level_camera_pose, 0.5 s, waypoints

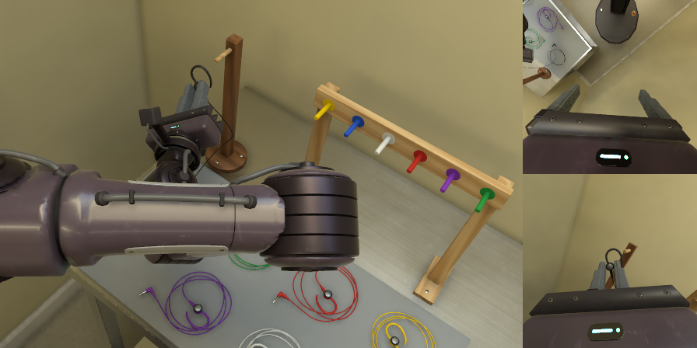R -48 641 676, 12 0 99, 85 -51 -11, 15. L -433 411 545, 0 100 0, -99 0 -16, 110. Camera 911, 7 78 62, 100 -9 0
R488660419512500599585449489015 L392603386500600500401500484110

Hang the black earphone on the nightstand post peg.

R494658424512499599585449489008
